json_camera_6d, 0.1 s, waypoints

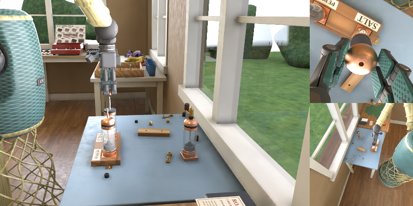R -183 -57 1108, 0 95 30, -29 -29 91, 46. Base. Camera 1310, 1 -95 -30
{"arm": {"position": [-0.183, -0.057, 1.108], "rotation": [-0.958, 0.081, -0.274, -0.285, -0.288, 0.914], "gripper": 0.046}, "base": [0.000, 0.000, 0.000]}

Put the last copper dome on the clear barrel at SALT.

{"arm": {"position": [-0.183, -0.019, 1.119], "rotation": [-0.959, 0.079, -0.271, -0.282, -0.288, 0.915], "gripper": 0.036}, "base": [0.000, 0.000, 0.000]}
